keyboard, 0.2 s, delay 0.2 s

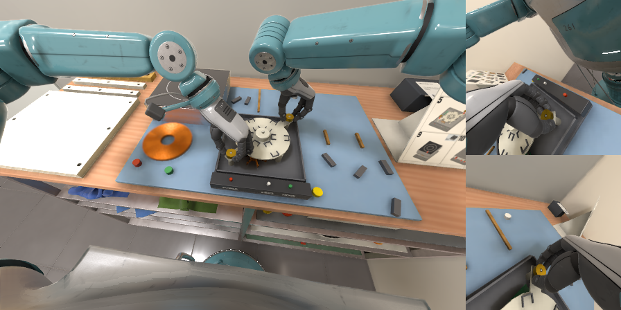R 169 315 362, 0 100 0, 98 0 19, 19, tips 14 30 124, 23 64 125, 6 64 125. L -6 314 227, -1 100 0, -92 -1 39, 18, tips 16 -30 124, 24 -63 125, 6 -64 125. Base. Camera 390, 0 82 57, 100 0 0

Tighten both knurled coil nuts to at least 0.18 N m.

R> r1 q9 z3 thumb -1 -2 0 index 0 3 0 middle 0 1 0 L> d1 q6 z4 thumb 1 3 0 index 0 -3 1 middle 0 -2 1
